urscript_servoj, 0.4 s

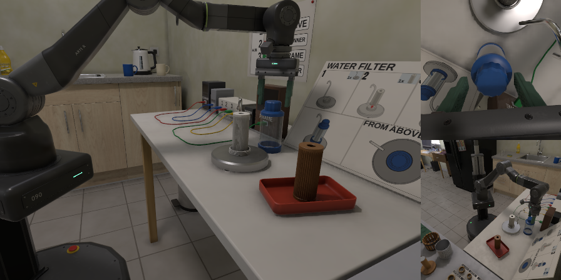R joints -30 59 32 0 89 -48, 702 293 921, -1 0 -100, -98 21 1, 68. Torso joints 358. Camera 737 -453 1033, -28 91 -31, 95 30 1
servoj([-0.5201, 1.0292, 0.5602, 0.0012, 1.5576, -0.8364])
rq_move(98)
set_torso([0.358])

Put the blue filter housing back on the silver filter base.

servoj([-0.5204, 1.0321, 0.5845, 0.0012, 1.5292, -0.8361])
rq_move(124)
